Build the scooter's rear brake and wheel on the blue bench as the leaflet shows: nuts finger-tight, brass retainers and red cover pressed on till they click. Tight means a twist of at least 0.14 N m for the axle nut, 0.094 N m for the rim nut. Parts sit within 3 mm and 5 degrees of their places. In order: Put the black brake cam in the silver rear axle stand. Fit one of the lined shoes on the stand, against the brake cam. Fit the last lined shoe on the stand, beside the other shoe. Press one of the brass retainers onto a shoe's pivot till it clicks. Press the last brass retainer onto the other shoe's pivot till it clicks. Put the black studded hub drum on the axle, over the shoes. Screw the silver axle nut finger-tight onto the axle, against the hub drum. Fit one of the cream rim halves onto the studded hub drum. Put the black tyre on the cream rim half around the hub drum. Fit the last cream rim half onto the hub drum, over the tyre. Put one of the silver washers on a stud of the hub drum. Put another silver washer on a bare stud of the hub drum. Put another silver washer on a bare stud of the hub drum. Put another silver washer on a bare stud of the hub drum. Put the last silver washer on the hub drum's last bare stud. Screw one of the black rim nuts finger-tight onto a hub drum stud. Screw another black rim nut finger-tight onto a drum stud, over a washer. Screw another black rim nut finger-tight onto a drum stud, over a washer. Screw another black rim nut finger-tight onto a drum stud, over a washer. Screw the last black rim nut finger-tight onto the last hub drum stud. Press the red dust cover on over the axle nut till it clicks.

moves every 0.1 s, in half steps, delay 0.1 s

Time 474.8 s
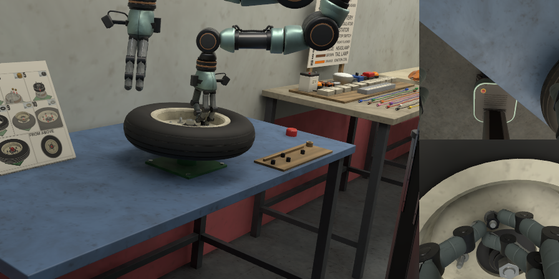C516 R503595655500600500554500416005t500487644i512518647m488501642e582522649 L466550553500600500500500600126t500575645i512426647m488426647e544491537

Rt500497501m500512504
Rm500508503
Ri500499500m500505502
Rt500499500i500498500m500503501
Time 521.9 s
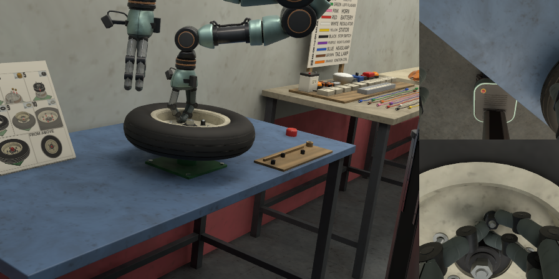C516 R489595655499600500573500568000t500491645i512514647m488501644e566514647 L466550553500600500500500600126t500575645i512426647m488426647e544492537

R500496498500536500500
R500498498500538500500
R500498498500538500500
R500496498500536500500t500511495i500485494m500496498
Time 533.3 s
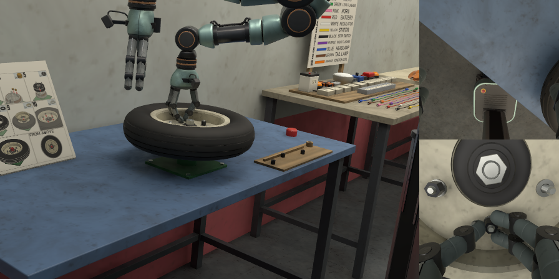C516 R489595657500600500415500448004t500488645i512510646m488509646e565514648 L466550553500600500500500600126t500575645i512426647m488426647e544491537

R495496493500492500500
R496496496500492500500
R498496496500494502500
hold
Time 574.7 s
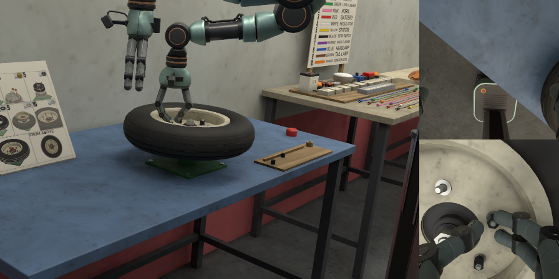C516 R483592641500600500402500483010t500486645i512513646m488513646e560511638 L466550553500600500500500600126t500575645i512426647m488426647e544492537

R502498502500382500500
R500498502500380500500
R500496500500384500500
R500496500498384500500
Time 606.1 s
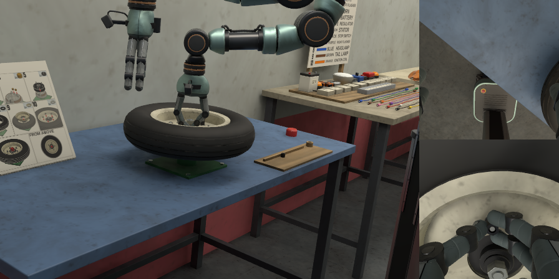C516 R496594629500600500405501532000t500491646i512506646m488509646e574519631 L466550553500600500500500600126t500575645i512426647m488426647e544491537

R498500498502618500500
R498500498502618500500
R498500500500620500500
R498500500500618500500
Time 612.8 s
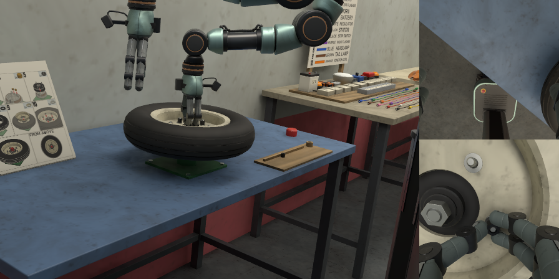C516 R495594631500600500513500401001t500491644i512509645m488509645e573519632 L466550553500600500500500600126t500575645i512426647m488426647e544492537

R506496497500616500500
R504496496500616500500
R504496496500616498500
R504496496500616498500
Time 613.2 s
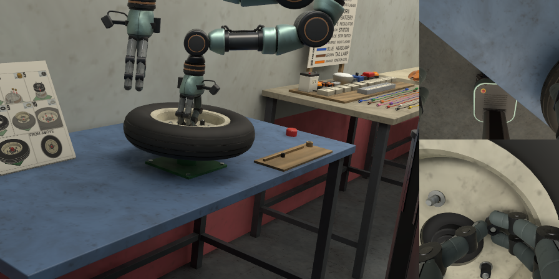C516 R496594630500600500435500424001t500491644i512509645m488509645e574520632 L466550553500600500500500600126t500575645i512426647m488426647e544492537

R502496496502618500500
R502496496502616500500
R502496496500620500500
R500496496500618500500
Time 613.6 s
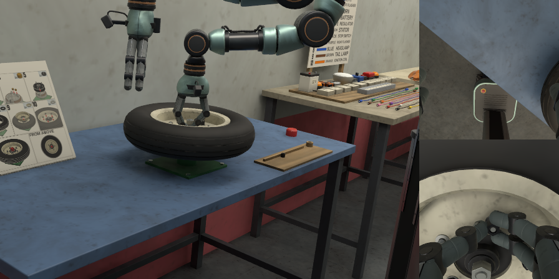C516 R496594630501600500400501497001t500491644i512509645m488509645e574520631 L466550553500600500500500600126t500575645i512426647m488426647e544492537

R500496496502618500500t500509496i500494498m500493497
R500496498502618500500
R500498498500616500500
R500498498500616500500
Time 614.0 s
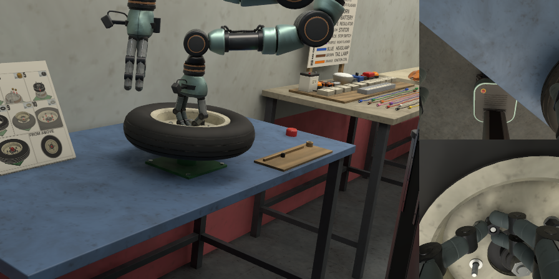C516 R496594629501600500431501573001t500491644i512509645m488509645e574519631 L466550553500600500500500600126t500575645i512426647m488426647e544492537

R500496500502618500500
R500496500502618500500
R500498502500620500500
R500498502500620500500t500509497i500495498m500494498
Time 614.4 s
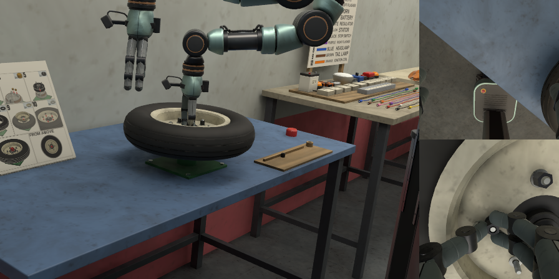C516 R495594629501600500508500600001t500491644i512508645m488509645e573519631 L466550553500600500500500600126t500575645i512426647m488426647e544492537

R502496502500616500500t500508497
R502496502502618500500
R502498502502618500500t500507497i500496498m500495498
R502498502500610500500t500505498i500498499m500497499
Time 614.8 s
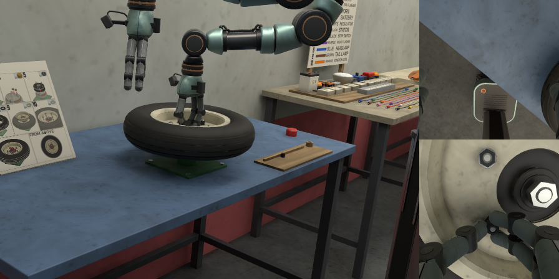C516 R494594629500600500579500562001t500491645i512508645m488509645e573519631 L466550553500600500500500600126t500575645i512426647m488426647e544492537

R504498502500574500500t500502500i500499500m500499500
R504498500500532500500t500499500i500501500m500501500
Rt500498500i500502500m500502500
Ri500502500
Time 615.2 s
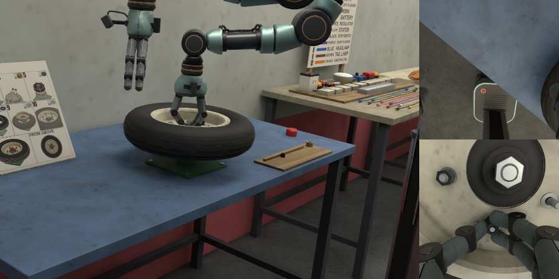C516 R494594629500600500598500522003t500489645i512509646m488509646e572519632 L466550553500600500500500600126t500575645i512426647m488426647e544492537

hold
Ri500501500m500501500
R502496498500492500500
R502490498500454500500t500500499
R502484496500410500500
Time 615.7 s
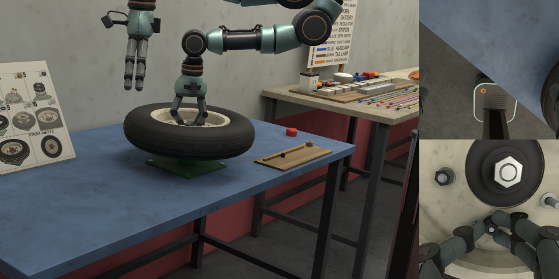C516 R494594629500600500596500527006t500488645i512511646m488511646e573519631 L466550553500600500500500600126t500575645i512426647m488426647e544492537

R504484496500388500500
R504486496500382500500
R506492499500384500500m500499499
R506494499498382500500t500499501m500500501
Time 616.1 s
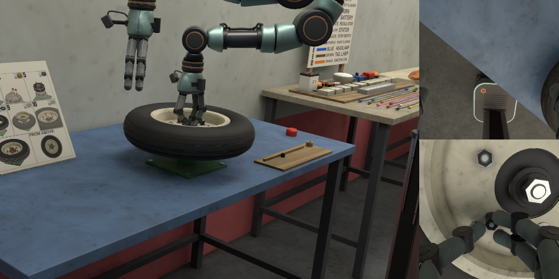C516 R495592629500600500549500587007t500488644i512512646m488511646e573519631 L466550553500600500500500600126t500575645i512426647m488426647e544492537

R506498499498382500500t500498501i500501501m500501501
R504498500500382502500m500502501
R504498500500382502500
R506498501500382500500i500501500
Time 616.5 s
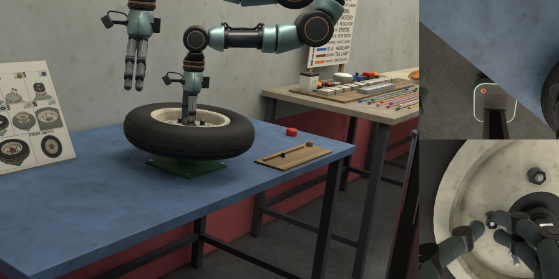C516 R495592629500600500467500594009t500486645i512513647m488512646e574520631 L466550553500600500500500600126t500575645i512426647m488426647e544491537

R506498501500384500500
R504498502500382500500
R502496502500382500500
R502496504500382500500
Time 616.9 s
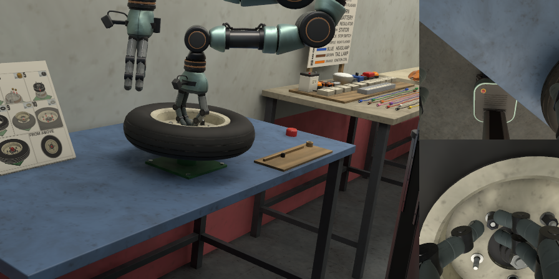C516 R496592629500600500408500539010t500486645i512513647m488513646e575520631 L466550553500600500500500600126t500575645i512426647m488426647e544491537

R502498504500382500500
R502498502500384500500
R502498502498384500500
R502498502498382500500
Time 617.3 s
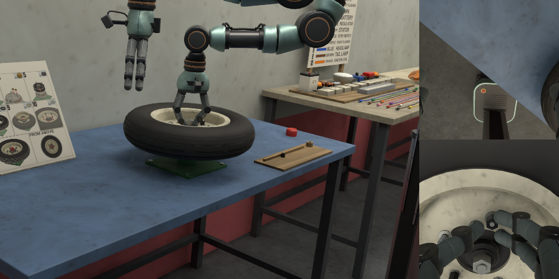C516 R496592630500600500409500458010t500486645i512513647m488513646e575520632 L466550553500600500500500600126t500575645i512426647m488426647e544491537

R500498502500382500500
R498496500500382502500
R498496500500380500500
R500498500500382500500
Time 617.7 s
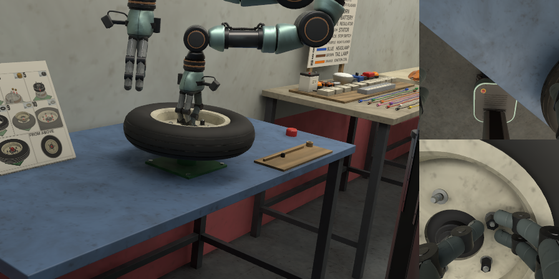C516 R495592630500600500470500405010t500486645i512513647m488513646e574520632 L466550553500600500500500600126t500575645i512426647m488426647e544491537

R500498498500380500500
R500498498500384500500
R500498498500384500500
R500498498500382500500
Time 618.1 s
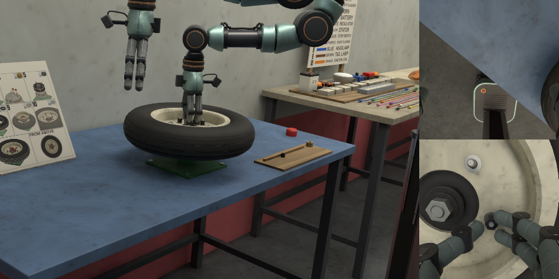C516 R495591630501600500551500414010t500486645i512513647m488513646e573519632 L466550553500600500500500600126t500575645i512426647m488426647e544492537

R500502496500382500500
R500506496498392500500
R502510498498428500500
R502512500500470502500t500503500i500497500m500497500
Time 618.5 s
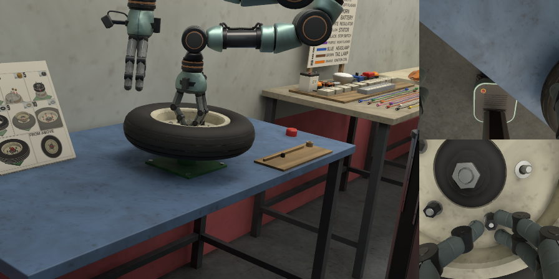C516 R494593630501600500597499476010t500486645i512513647m488513646e572519632 L466550553500600500500500600126t500575645i512426647m488426647e544492537

Rt500503499i500497499m500498499
Rt500507497i500494498m500495498
Rt500511495i500491497m500492497
Rt500511495i500492497m500492497
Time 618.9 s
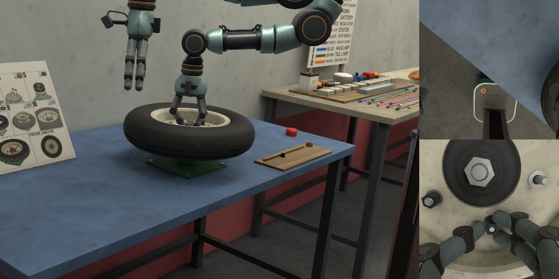C516 R494594630500600500598500482005t500488645i512511646m488511646e573519632 L466550553500600500500500600126t500575645i512426647m488426647e544492537

Ri500493497m500492497
Rt500510496i500495498
Rm500492497
hold
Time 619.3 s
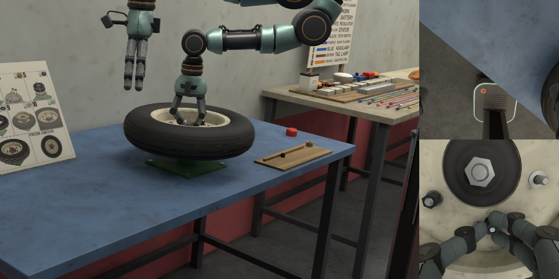C516 R494594630500600500598500482001t500490644i512508645m488509645e573519632 L466550553500600500500500600126t500575645i512426647m488426647e544492537

R504498498500508500500
R504498500500548500500
R504498500500590500500
R506498501500612500500t500508497i500497499m500494498
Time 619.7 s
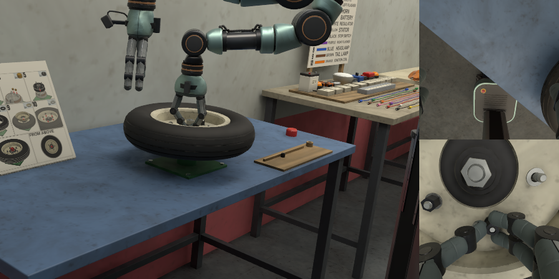C516 R494594630500600500592500461001t500490644i512508645m488509645e573519632 L466550553500600500500500600126t500575645i512426647m488426647e544492537

R506498501500618500500t500507497i500498499m500495498
R506498501500618500500t500508496i500497499m500494498
R506498501500620498500t500509496i500496499
R506498499500616498500t500510496m500493498
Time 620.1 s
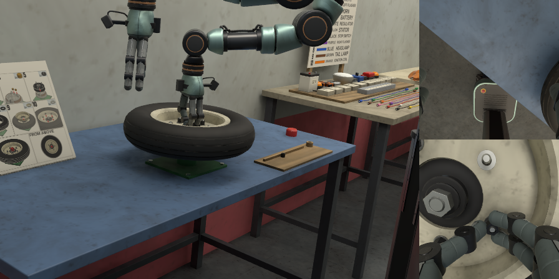C516 R495594630500600500534500406001t500490644i512508645m488509646e573519632 L466550553500600500500500600126t500575645i512426647m488426647e544492537

R506498499500618500500m500492497
R506498497502618500500t500509496
R504498496500618500500
R504498496500618500500t500507497i500497499m500494498
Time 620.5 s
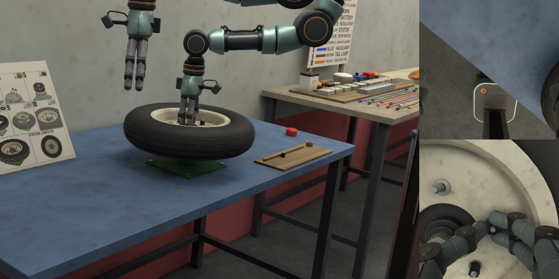C516 R495594630500600500453500412001t500490644i512508646m488509646e574519632 L466550553500600500500500600126t500575645i512426647m488426647e544492537

R504498496500618500500t500506497i500498499m500495498
R502498496500616500500t500505498
R502498496500618500500i500499499m500496498
R502498496500618500500m500495498
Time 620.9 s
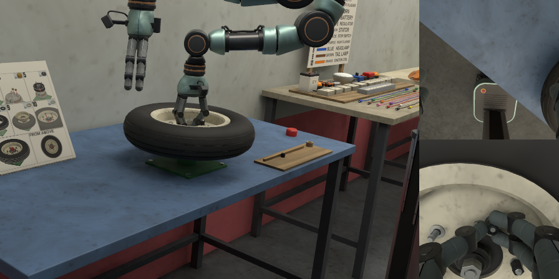C516 R496594630500600500403500476002t500490645i512508646m488510646e574520632 L466550553500600500500500600126t500575645i512426647m488426647e544491537

R502498496502620500500i500499500
R500498496502620500500t500506498i500498500m500494498
R500498498500618500500t500507497i500497499
R500498498500616500500m500493498
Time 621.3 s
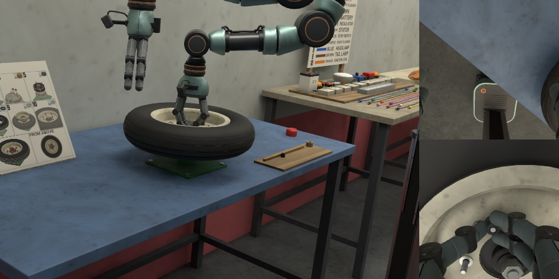C516 R496594629500600500417500556002t500490645i512508646m488510646e574520631 L466550553500600500500500600126t500575645i512426647m488426647e544491537

R500498498500620500500t500506498m500494498
R500498500500620500500t500505498i500498499
R500498500500616500500m500495498
R500498500500616500500t500504498i500499500m500496498
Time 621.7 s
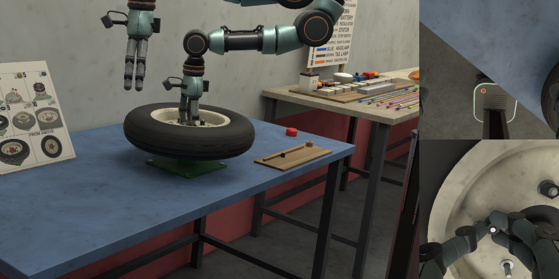C516 R495594629500600500488500599002t500490645i512508646m488510646e573519631 L466550553500600500500500600126t500575645i512426647m488426647e544492537

R500498502500616500500t500503499i500500501m500497499
R500498502500618500500
R502498502500618500500
R502498502500616500500t500503499
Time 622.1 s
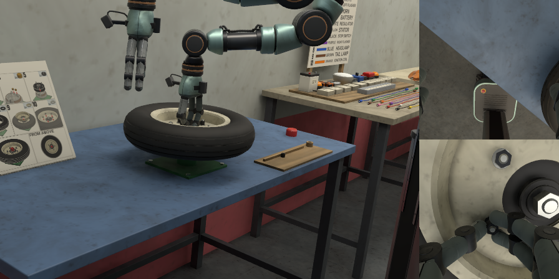C516 R494594629500600500565500576003t500490645i512508646m488510646e573519631 L466550553500600500500500600126t500575645i512426647m488426647e544492537

R502498502500610498500t500502499i500501500m500498499
R502498500500574498500t500501500m500499500
R504498500502532500500t500499500m500501500
Rt500498500i500502500m500503500
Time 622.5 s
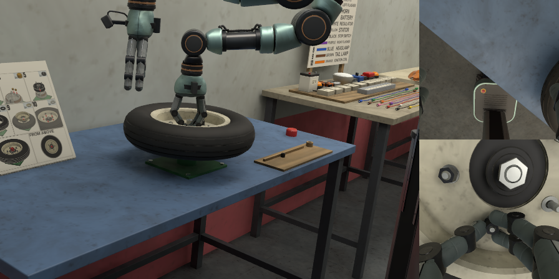C516 R494594629501600500597499523003t500489645i512509646m488510646e572519632 L466550553500600500500500600126t500575645i512426647m488426647e544492537

Rt500498500i500503500
R502498498
hold
Rt500500499
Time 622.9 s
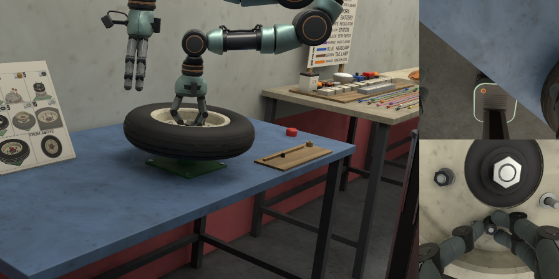C516 R494595629500600500597500522009t500486646i512512646m488513646e573519631 L466550553500600500500500600126t500575645i512426647m488426647e544492537

Ri500501500
R502494498498476500500
R502488498498430500500
R502484498500396500500i500499500
R504484496500386500500i500501500
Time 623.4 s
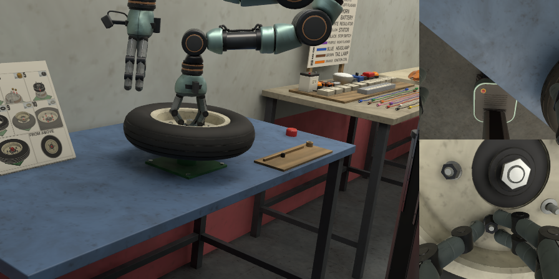C516 R494593629500600500586500552009t500487645i512512646m488513646e573519631 L466550553500600500500500600126t500575645i512426647m488426647e544492537

R506488497500384500500t500499501
R506494499500382502500
R506498499500380502500
R506498499500380500500
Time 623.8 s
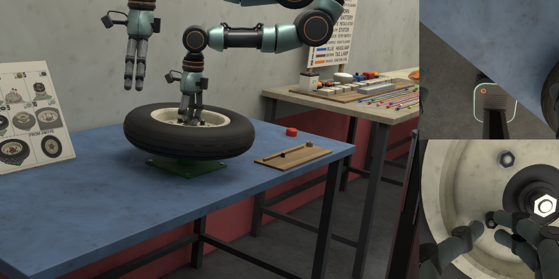C516 R495592629500600500520500598010t500486645i512513646m488513646e574520631 L466550553500600500500500600126t500575645i512426647m488426647e544492537

R504498500500382500500
R504498500500382500500
R504498500500384500500
R504496500500382500500
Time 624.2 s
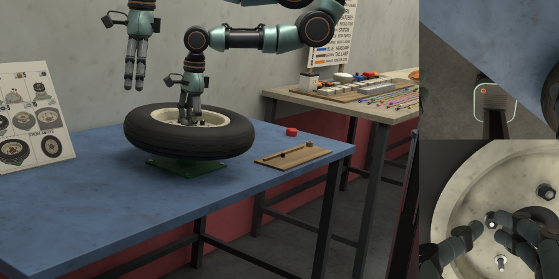C516 R496592629500600500439500580010t500485646i512513647m488513646e575520631 L466550553500600500500500600126t500575645i512426647m488426647e544491537

R504496502498384500500
R504498504498380500500
R504498504500382500500
R502498502500384500500
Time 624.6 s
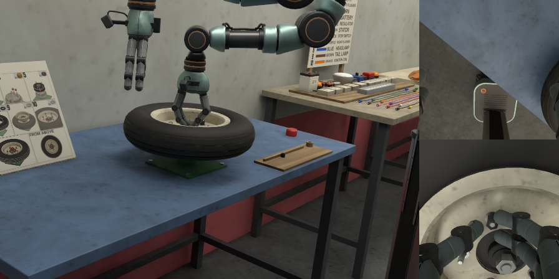C516 R496592629500600499400500508010t500485646i512513647m488513646e575520632 L466550553500600500500500600126t500575645i512426647m488426647e544491537

R502498502500384500500
R500498502500382500500
R500498502500382502500
R500498502500382502500
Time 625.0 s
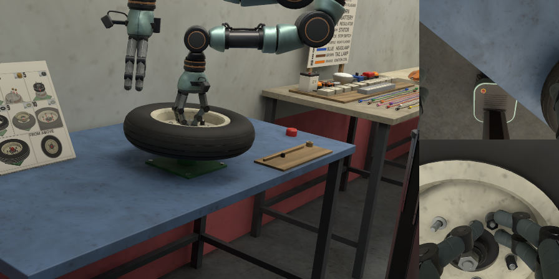C516 R496592630501600500427500432010t500485646i512513647m488513646e574520632 L466550553500600500500500600126t500575645i512426647m488426647e544491537

R500498502500382500500
R500496500500384500500
R498496498500382500500
R500498498500380500500
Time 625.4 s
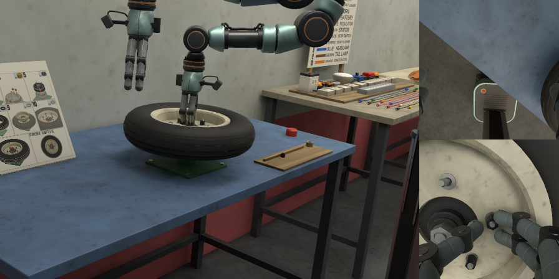C516 R495592630500600500502500400010t500485646i512513647m488513646e574520632 L466550553500600500500500600126t500575645i512426647m488426647e544492537

R498498498500384500500
R500498498500382500500
R500500496500382500500
R502504496500382500500
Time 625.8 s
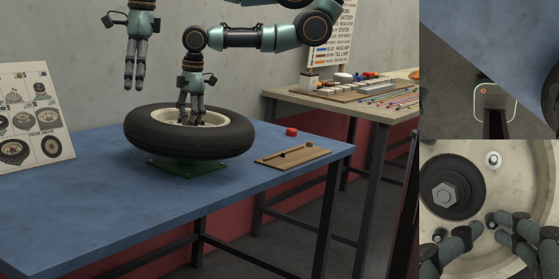C516 R494592630500600500575500434010t500485646i512513647m488513646e573519632 L466550553500600500500500600126t500575645i512426647m488426647e544492537

R502508498500406500500
R502512498500450500500
R502510498t500502499i500499500
Rt500506498i500496499m500497499
